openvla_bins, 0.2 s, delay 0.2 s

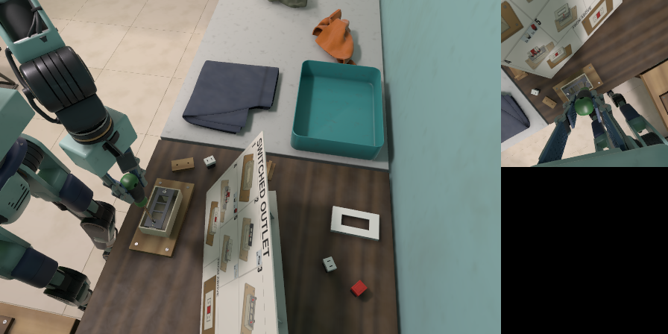R -239 39 660, 3 54 84, -46 75 -47, 31. Base. Camera 1601, -1 -55 -83

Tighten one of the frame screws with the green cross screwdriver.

128 128 128 127 85 62 38 128 128 128
